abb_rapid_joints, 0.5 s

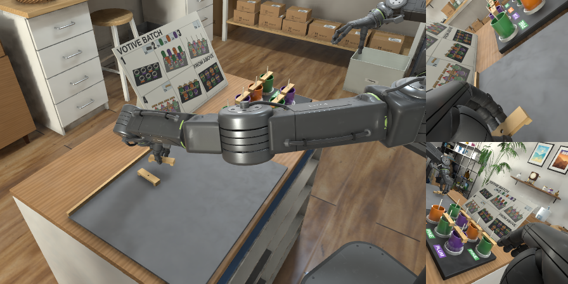R joints 82 71 -84 93 139 -52 -46, 520 -256 187, -3 44 -90, 59 73 34, 81, tips 13 -10 103, 18 89 104, 3 90 105, -11 90 102, -24 88 86. L joints 86 68 -108 54 141 -62 -84, 523 504 51, 0 1 -100, -61 79 0, 14, tips 13 -26 105, 20 -53 105, 5 -52 106, -8 -34 49, -18 -34 44. Torso joints 634. Base. Camera -129 807 662, 63 -46 -62, -59 -81 1
T_ROB_R: MoveAbsJ [82.1,71.5,-84.2,93.3,138.5,-51.9,-45.8], vmax, fine, tool0;
T_ROB_R: g_MoveTo 80.6;
T_ROB_R: Set_thumb [12.5,-10.4,103.3];
T_ROB_R: Set_index [17.7,89.0,104.3];
T_ROB_R: Set_middle [3.3,89.6,105.3];
T_ROB_R: Set_ring [-10.5,89.9,102.2];
T_ROB_R: Set_little [-23.6,87.9,85.8];
T_ROB_L: MoveAbsJ [86.0,67.9,-108.0,53.8,141.0,-62.0,-84.1], vmax, fine, tool0;
T_ROB_L: g_MoveTo 13.7;
T_ROB_L: Set_thumb [12.6,-26.1,104.7];
T_ROB_L: Set_index [19.9,-52.7,105.3];
T_ROB_L: Set_middle [4.8,-52.2,105.7];
T_ROB_L: Set_ring [-8.0,-34.0,48.6];
T_ROB_L: Set_little [-17.8,-33.9,43.8];
Set_torso [633.9];
Set_base [0.0,0.0,0.0];

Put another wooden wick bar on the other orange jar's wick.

T_ROB_R: MoveAbsJ [82.1,71.4,-84.3,93.3,138.5,-52.0,-45.8], vmax, fine, tool0;
T_ROB_R: Set_index [17.8,89.0,104.3];
T_ROB_L: MoveAbsJ [100.7,79.1,-109.6,86.8,115.7,-50.0,-39.8], vmax, fine, tool0;
T_ROB_L: g_MoveTo 0.4;
T_ROB_L: Set_thumb [12.6,-36.1,101.7];
T_ROB_L: Set_index [19.6,-47.9,103.4];
T_ROB_L: Set_middle [4.6,-46.3,103.6];
T_ROB_L: Set_ring [-9.0,-35.6,46.6];
T_ROB_L: Set_little [-18.0,-35.5,42.3];
Set_base [-0.1,0.1,0.0];
